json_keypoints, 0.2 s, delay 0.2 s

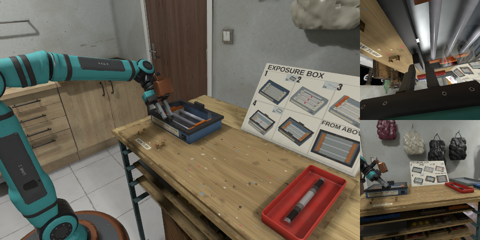R 453 -350 96, -34 -62 -71, 87 -48 0, 22. Base. Camera -295 -733 498, 82 35 -46, 37 -93 -6
{"arm": {"points": [493.3, -276.5, 181.7, 434.4, -340.2, 96.1, 471.0, -360.4, 96.3]}, "base": [0.0, 0.0, 0.000]}

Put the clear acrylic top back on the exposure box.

{"arm": {"points": [488.6, -237.1, 264.4, 429.8, -300.7, 178.8, 466.3, -321.0, 179.0]}}
